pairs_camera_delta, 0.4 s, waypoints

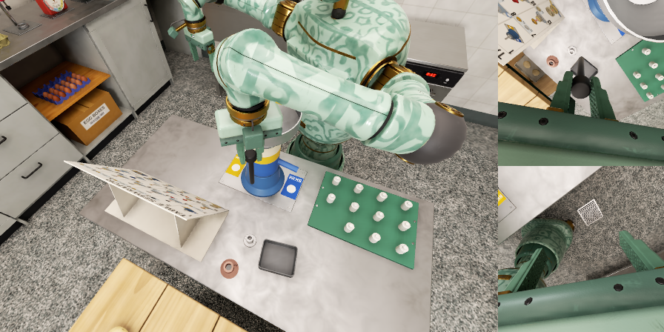R -168 -394 867, 5 57 82, -70 -57 43, 103. L 3 -21 484, 4 57 82, 98 -19 9, 24. Base. Camera 758, -4 -57 -82

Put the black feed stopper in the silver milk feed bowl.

R: position x=+0 y=+0 z=+0 rotation rx=-0.1 ry=+0.0 rz=+0.0 | L: position x=+4 y=-86 z=-49 rotation rx=+0.0 ry=+0.1 rz=+0.0 grip=-10 | base forward=+0 left=+0 turn_left=+0.0
